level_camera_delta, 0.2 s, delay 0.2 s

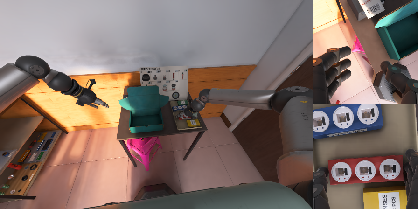R 235 662 501, -3 93 36, 100 0 9, 126, tips 0 -75 145, 23 74 147, 0 74 147, -23 75 146. L -325 453 425, 25 91 32, 91 -10 -41, 50, tips 0 35 145, 23 -33 147, 0 -33 147, -23 -33 147. Base. Camera 1488, 0 73 69, 100 0 0

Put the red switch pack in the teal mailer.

R500501500500500500494t500505500i500495500m500495500r500494500 L500500500500500500499t500500500i500500500m500500500r500500500 B500500500
